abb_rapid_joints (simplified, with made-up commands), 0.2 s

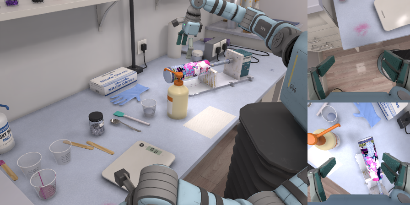R joints 18 90 92 -98 100 -9, 329 -558 1054, 15 -14 -98, 14 -98 16, 116. L joints 46 14 78 33 -107 132, 541 225 919, 28 -33 -90, -80 -60 -3, 120. Torso joints 327. Camera 488 593 1455, -2 -86 -50, -100 2 0
T_ROB_R: MoveAbsJ [18.4,90.1,92.0,-97.8,99.6,-9.0], v10, fine, tool0;
T_ROB_R: g_MoveTo 116.0;
T_ROB_L: MoveAbsJ [45.7,14.0,77.8,33.1,-106.5,132.3], v10, fine, tool0;
T_ROB_L: g_MoveTo 120.0;
Set_torso [327.1];

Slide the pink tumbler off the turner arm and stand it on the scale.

T_ROB_R: MoveAbsJ [5.3,94.5,83.3,-93.2,86.5,-24.6], v300, fine, tool0;
T_ROB_L: MoveAbsJ [45.8,14.0,77.9,33.0,-106.6,132.3], v10, fine, tool0;
